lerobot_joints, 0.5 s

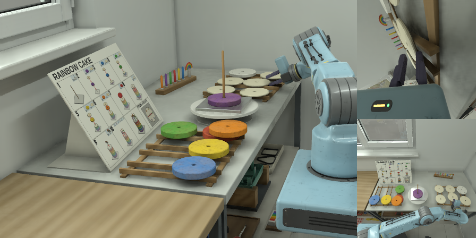R joints 69 77 -26 46 -56 -85 2, 373 -710 30, 89 -13 -44, -43 8 -90, 20. Torso joints 448. Base. Camera -21 1301 570, 35 -88 -31, -94 -35 -5
{"j1.pos": 69.3, "j2.pos": 76.8, "j3.pos": -26.3, "j4.pos": 46.5, "j5.pos": -56.0, "j6.pos": -85.2, "j7.pos": 2.2, "grip.pos": 28, "t1.pos": 447.6, "forward.pos": 0.0, "left.pos": 0.0, "turn_left.pos": 0.0}

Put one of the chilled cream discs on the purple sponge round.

{"j1.pos": 68.9, "j2.pos": 79.0, "j3.pos": -26.2, "j4.pos": 43.3, "j5.pos": -55.9, "j6.pos": -83.5, "j7.pos": 2.6, "grip.pos": 28, "t1.pos": 447.6, "forward.pos": 0.0, "left.pos": 0.2, "turn_left.pos": 0.0}
